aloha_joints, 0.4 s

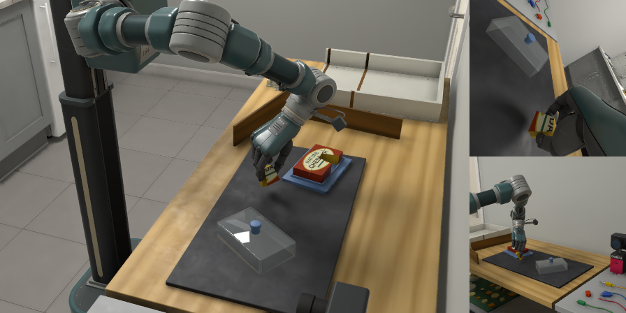R joints 105 24 -131 88 -66 96 -10, 472 -163 58, -18 9 -98, -53 -85 1, 15, tips 15 26 124, 15 67 125, 6 44 67, -10 40 59, -21 40 54. Torso joints 658. Base. Camera 756 -1197 758, -28 80 -52, 94 33 0
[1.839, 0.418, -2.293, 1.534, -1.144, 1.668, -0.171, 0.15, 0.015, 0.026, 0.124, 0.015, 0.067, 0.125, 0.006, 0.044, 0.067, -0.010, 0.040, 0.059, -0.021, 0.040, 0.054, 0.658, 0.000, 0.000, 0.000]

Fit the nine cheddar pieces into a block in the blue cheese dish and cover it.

[1.842, 0.338, -2.301, 1.820, -1.505, 1.644, 0.478, 0.00, 0.016, 0.045, 0.119, 0.018, 0.048, 0.120, 0.006, 0.045, 0.063, -0.010, 0.041, 0.057, -0.021, 0.041, 0.052, 0.658, 0.000, 0.000, 0.000]
